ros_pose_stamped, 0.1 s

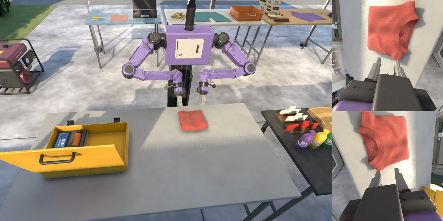R 376 -74 94, 60 12 -79, 79 2 61, 38. L 375 92 95, 61 -9 -79, -79 -2 -61, 38. Base. Camera 1356 -283 999, -71 8 -70, 8 100 3
right_pose: {position: {x: 0.3756, y: -0.0739, z: 0.0939}, orientation: {x: 0.648, y: 0.689, z: 0.264, w: 0.191}}
right_gripper: {position: 0.0384}
left_pose: {position: {x: 0.3748, y: 0.0916, z: 0.0951}, orientation: {x: -0.664, y: 0.673, z: -0.260, w: 0.196}}
left_gripper: {position: 0.0383}
base: {forward: 0.0000, left: 0.0000, turn_left: 0.000}

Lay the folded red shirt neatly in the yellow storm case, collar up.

right_pose: {position: {x: 0.3842, y: -0.0752, z: 0.1098}, orientation: {x: 0.666, y: 0.702, z: 0.211, w: 0.137}}
right_gripper: {position: 0.0434}
left_pose: {position: {x: 0.3827, y: 0.0943, z: 0.1111}, orientation: {x: -0.684, y: 0.687, z: -0.204, w: 0.139}}
left_gripper: {position: 0.0433}
base: {forward: 0.0003, left: 0.0000, turn_left: 0.000}
